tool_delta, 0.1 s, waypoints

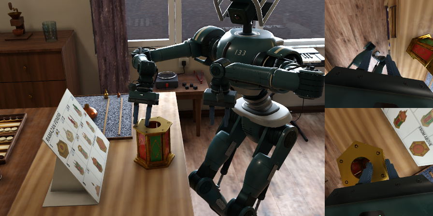R -105 720 1423, -14 92 -38, -94 -1 33, 37. L 187 683 1331, 0 100 0, -94 0 33, 40. Base. Camera 880, -1 42 91, 100 3 0

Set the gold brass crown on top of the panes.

R496500509500500500463 L500500499500500500500 B500501500
